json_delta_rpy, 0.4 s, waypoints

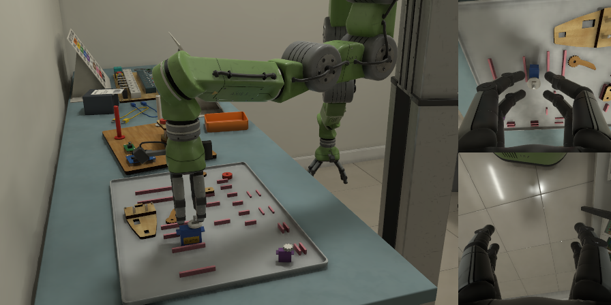R 71 -458 520, 0 0 -100, 99 13 0, 126, tips 18 -74 147, 18 74 147, -18 74 147, -18 -74 147. L 457 502 895, 0 0 -100, 25 -97 0, 31, tips 18 23 147, 18 -23 146, -18 -23 146, -18 24 146. Base. Camera 314 1284 1314, 8 -93 -36, -100 -7 -3

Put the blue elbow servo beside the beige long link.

{"right": {"position": {"x": -0.1, "y": 0.0, "z": 0.0}, "thumb": {"thumb_x": 0.0, "thumb_y": 0.1, "thumb_z": 0.0}, "index": {"index_x": 0.0, "index_y": -0.1, "index_z": 0.0}, "middle": {"middle_x": 0.0, "middle_y": -0.1, "middle_z": 0.0}, "ring": {"ring_x": 0.0, "ring_y": 0.1, "ring_z": 0.0}}, "left": {"position": {"x": -0.4, "y": -0.2, "z": -32.6}, "rotation": {"roll": 0.0, "pitch": 0.1, "yaw": 0.4}, "thumb": {"thumb_x": 0.0, "thumb_y": 0.2, "thumb_z": 0.1}, "index": {"index_x": 0.0, "index_y": -0.3, "index_z": 0.1}, "middle": {"middle_x": 0.0, "middle_y": -0.3, "middle_z": 0.1}, "ring": {"ring_x": 0.0, "ring_y": 0.3, "ring_z": 0.1}}, "base": {"forward": 0.0, "left": -0.1, "turn_left": 0.0}}
